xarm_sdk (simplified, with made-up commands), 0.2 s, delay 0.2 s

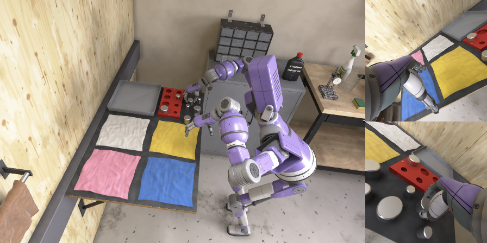R 509 -303 934, 0 0 -100, 100 0 0, 30, tips 15 25 124, 24 70 125, 5 70 125, -10 41 61. L 455 140 1096, 0 0 -100, -100 0 0, 96, tips 15 12 123, 21 -106 124, 4 -106 125, -13 -107 122. Base. Camera 543 1015 1980, 0 -73 -69, -99 -9 9
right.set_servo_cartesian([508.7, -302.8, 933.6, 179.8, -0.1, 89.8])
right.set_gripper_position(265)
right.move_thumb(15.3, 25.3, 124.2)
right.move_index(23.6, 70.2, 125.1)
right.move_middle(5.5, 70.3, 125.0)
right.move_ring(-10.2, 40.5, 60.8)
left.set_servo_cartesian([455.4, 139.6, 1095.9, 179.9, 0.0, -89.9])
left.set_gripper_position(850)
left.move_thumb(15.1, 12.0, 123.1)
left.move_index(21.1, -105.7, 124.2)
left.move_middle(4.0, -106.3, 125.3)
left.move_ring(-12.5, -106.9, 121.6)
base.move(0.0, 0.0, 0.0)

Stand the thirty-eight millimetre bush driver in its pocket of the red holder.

right.set_servo_cartesian([509.6, -302.8, 961.0, 179.8, -0.1, 89.8])
right.set_gripper_position(132)
right.move_thumb(17.3, 53.2, 114.3)
right.move_index(21.6, 54.6, 120.6)
right.move_middle(5.2, 54.8, 119.3)
right.move_ring(-10.2, 41.5, 57.2)
left.set_servo_cartesian([455.3, 139.6, 1096.0, 180.0, 0.0, -89.9])
base.move(0.0, -0.1, 0.0)
